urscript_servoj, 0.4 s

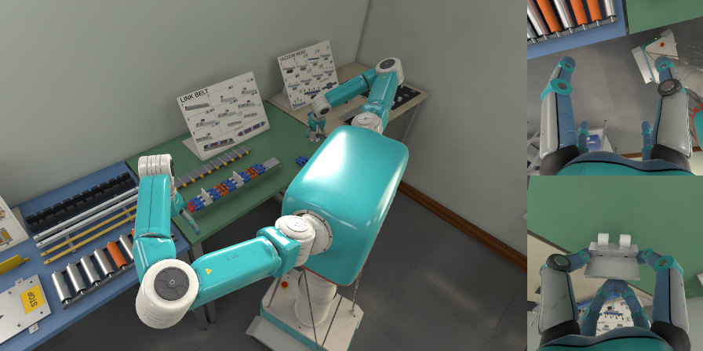R joints 77 107 -99 134 63 -69 69, 320 -505 71, 18 -35 -92, 93 -23 27, 39, tips 0 -46 123, 40 0 123, 0 6 114, -5 0 114. L joints 91 93 -70 118 -68 95 -27, 368 364 251, 0 0 -100, 27 -96 0, 126, tips 0 73 123, 73 0 123, 0 -73 123, -73 0 123. Torso joints 444. Base. Camera -107 670 951, 37 -61 -70, -84 -53 2
servoj([1.3475, 1.8693, -1.7294, 2.3465, 1.0935, -1.2115, 1.1990]) # right
rq_move(176) # right
set_thumb([0.000, -0.046, 0.123]) # right
set_index([0.040, 0.000, 0.123]) # right
set_middle([0.000, 0.006, 0.114]) # right
set_ring([-0.005, 0.000, 0.114]) # right
servoj([1.5946, 1.6148, -1.2177, 2.0625, -1.1892, 1.6653, -0.4695]) # left
rq_move(0) # left
set_thumb([0.000, 0.073, 0.123]) # left
set_index([0.073, 0.000, 0.123]) # left
set_middle([0.000, -0.073, 0.123]) # left
set_ring([-0.073, 0.000, 0.123]) # left
set_torso([0.444])
set_base([0.000, 0.000, 0.0000])

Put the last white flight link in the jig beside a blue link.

servoj([1.5688, 1.7695, -1.8143, 2.3371, 1.1377, -1.1124, 0.7481]) # right
rq_move(206) # right
set_thumb([0.000, -0.016, 0.115]) # right
set_index([0.001, 0.000, 0.106]) # right
set_middle([0.000, -0.004, 0.108]) # right
set_ring([0.004, 0.000, 0.107]) # right
servoj([1.5947, 1.6155, -1.2173, 2.0619, -1.1887, 1.6657, -0.4706]) # left
set_base([0.000, 0.000, -0.0004])
